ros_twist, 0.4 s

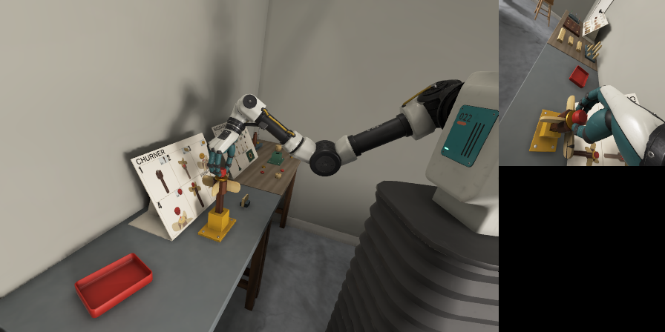R 592 -232 238, 1 -1 -100, 56 83 0, 24, tips 16 27 124, 24 66 125, 6 66 125, -11 43 56, -22 42 51. Base. Camera 474 477 563, 3 -92 -38, -99 -8 11

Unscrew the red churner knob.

twist: {linear: {x: 0.000, y: 0.001, z: 0.000}, angular: {x: -0.01, y: 0.00, z: 1.32}}
gripper: {position: 0.009}
thumb: {thumb_x: -0.002, thumb_y: -0.012, thumb_z: 0.003}
index: {index_x: 0.001, index_y: 0.005, index_z: 0.000}
middle: {middle_x: 0.001, middle_y: 0.007, middle_z: 0.003}
ring: {ring_x: 0.000, ring_y: 0.000, ring_z: 0.000}
little: {little_x: 0.000, little_y: 0.000, little_z: 0.000}
cmd_vel: {linear: {x: 0.000, y: 0.000}, angular: {z: 0.000}}
